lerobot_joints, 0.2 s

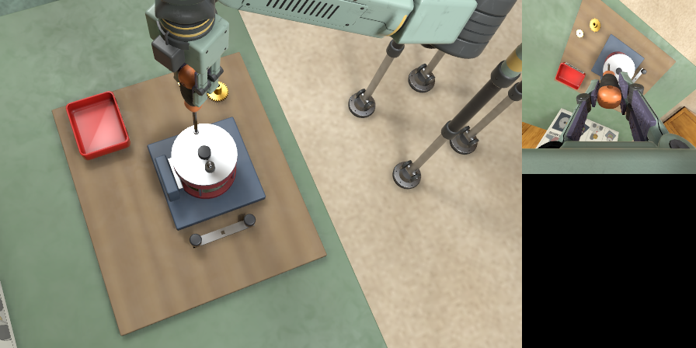R joints -37 121 88 58 -116 -107 -51, 810 34 1074, 1 0 -100, -42 91 0, 31. Torso joints 589. Base. Camera 941 377 1752, -21 -25 -95, -88 48 7
{"j1.pos": -36.9, "j2.pos": 121.4, "j3.pos": 87.7, "j4.pos": 58.4, "j5.pos": -116.5, "j6.pos": -107.3, "j7.pos": -51.0, "grip.pos": 26, "t1.pos": 588.6, "forward.pos": 0.0, "left.pos": 0.0, "turn_left.pos": 0.0}

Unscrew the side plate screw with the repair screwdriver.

{"j1.pos": -36.4, "j2.pos": 121.1, "j3.pos": 88.2, "j4.pos": 57.8, "j5.pos": -116.6, "j6.pos": -107.3, "j7.pos": -80.7, "grip.pos": 0, "t1.pos": 589.2, "forward.pos": 0.1, "left.pos": 0.2, "turn_left.pos": 0.0}
